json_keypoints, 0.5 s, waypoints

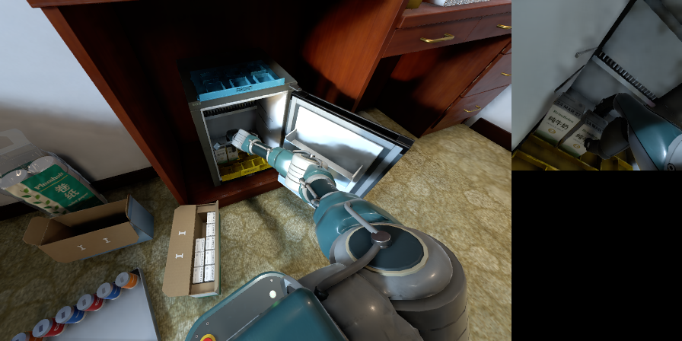R 756 -297 276, 26 -3 -96, 95 -19 26, 39, tips 16 18 125, 24 72 126, 7 72 126, -10 43 56, -22 42 51. Base. Head -32 52. Camera 117 -43 939, 52 -32 -79, -53 -85 0
{"arm": {"points": [724.8, -293.6, 391.4, 728.8, -291.4, 267.9, 784.1, -302.6, 283.4], "thumb": [15.8, 18.3, 124.8], "index": [24.1, 71.9, 125.6], "middle": [7.3, 72.0, 125.5], "ring": [-10.1, 42.9, 55.8], "little": [-21.9, 41.8, 50.6]}, "base": [0.0, 0.0, 0.000], "head": [-0.558, 0.907]}

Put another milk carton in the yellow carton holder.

{"arm": {"points": [725.0, -293.3, 391.2, 721.3, -289.9, 265.7, 791.5, -304.0, 285.1], "thumb": [14.7, 12.2, 124.8], "index": [24.0, 80.7, 125.7], "middle": [6.8, 81.8, 125.6], "ring": [-10.0, 40.8, 61.3], "little": [-21.5, 39.4, 55.5]}, "head": [-0.556, 0.906]}
